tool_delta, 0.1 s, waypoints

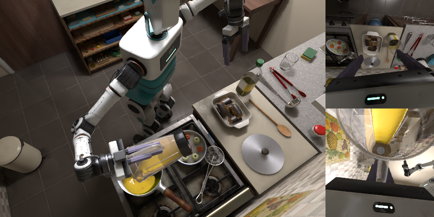R -26 719 229, 93 14 33, -33 -1 94, 17. L 354 748 706, 25 93 -28, 75 0 66, 128. Base. Camera 1978, -1 88 48, 100 1 0

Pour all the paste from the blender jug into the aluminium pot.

R496500443500471500483 L500500500 B500500500
